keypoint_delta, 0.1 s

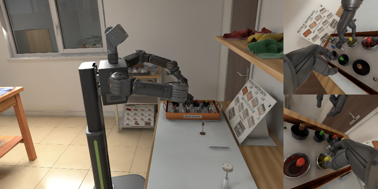R 280 613 1384, 1 100 4, 75 -4 66, 22, tips 12 22 104, 20 57 106, 5 57 105, -8 34 52, -18 34 46. L 277 547 1531, 0 100 0, -78 0 62, 28, tips 13 -19 105, 20 -60 106, 6 -60 106, -8 -34 55, -18 -32 49. Base. Camera 709, -2 35 94, 100 6 0

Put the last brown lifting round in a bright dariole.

R501459489487500492513499507t500490500i499509500m500509500r500499501l500500502 L500500499500500500500500500t500500500i500500500m500500500r500500500l501500499 B500500500
